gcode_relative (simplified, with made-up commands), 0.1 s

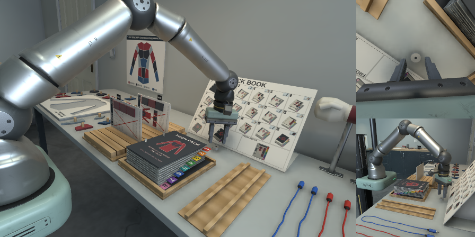R 628 -159 42, 0 0 -100, -71 70 0, 41. Camera 12 -493 349, 71 62 -33, 68 -73 8

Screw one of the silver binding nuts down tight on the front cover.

G91 G1 X-0.6 Y0.0 Z-7.6
